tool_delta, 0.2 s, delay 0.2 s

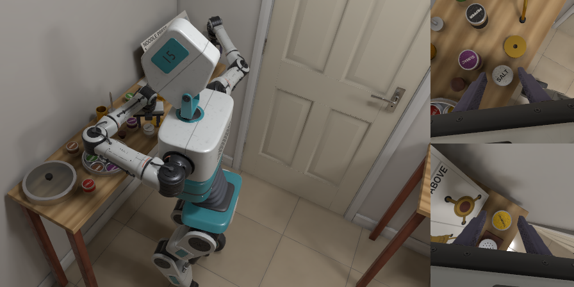R 91 1227 1881, 3 94 34, 100 0 -8, 70. L -201 1237 1291, -6 94 34, 99 0 17, 70. Base. Camera 1305, 6 72 69, 100 -9 0

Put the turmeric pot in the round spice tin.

R500500500 L493501522500500500473 B500500500
